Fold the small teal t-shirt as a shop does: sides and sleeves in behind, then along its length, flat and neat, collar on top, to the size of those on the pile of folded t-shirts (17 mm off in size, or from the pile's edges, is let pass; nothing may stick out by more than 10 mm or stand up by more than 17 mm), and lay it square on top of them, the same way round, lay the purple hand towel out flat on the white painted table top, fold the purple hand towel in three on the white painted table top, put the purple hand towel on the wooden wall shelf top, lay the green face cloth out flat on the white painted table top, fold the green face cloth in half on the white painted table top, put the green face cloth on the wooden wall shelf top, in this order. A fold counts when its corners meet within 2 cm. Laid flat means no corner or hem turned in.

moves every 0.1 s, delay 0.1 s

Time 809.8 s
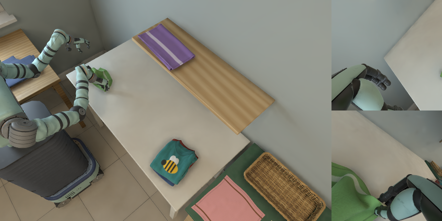C559 R398812474500600500600500490002t515529605i522541605m504544605e377772401 L359788540508599507423511437044t512488605i518433606m504432605e285785488

R507495496500495499500 L503498494
R512494496500492499500 L506499491
R516493495500490499500 L508499489
R518492494501488499500 L508499488500500501500
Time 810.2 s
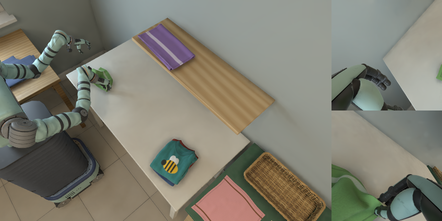C559 R403810473502600500600498501002t515529605i522541605m504544605e383772397 L361788537508599507423511437044t512488605i518433606m504432605e286785487

R518491494501488499500 L509499487
R519492494500488499500 L509499487499500500500
R519493494500488499500 L508499488
R519494493500488500500 L508499488
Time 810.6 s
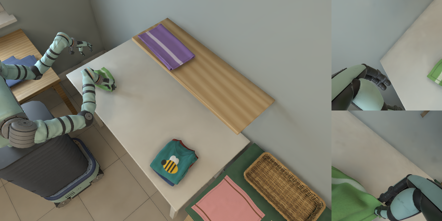C559 R411807471503600501598497520001t515529605i522541605m504544605e391770391 L365789532507600506423509437044t512488605i518433606m504432605e289786485

R519494493500488500500 L508499487500501501500
R519495493501489499500e519490485 L508499488
R520495493501491499500 L509499488
R520495492501491500500 L509500488
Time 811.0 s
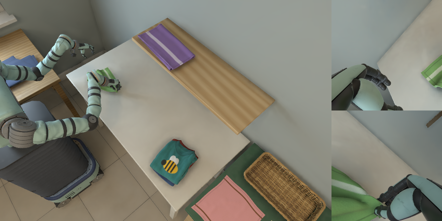C559 R420806468504600501593496536001t515529605i522541605m504544605e399766384 L369789527506600506423509437044t512488605i518433606m504432605e292787483

R520495492501491500500 L508499488499500500500
R520496492501491499500 L507499488
R520496493501491499500 L508499489
R520496492500491499500 L508499489
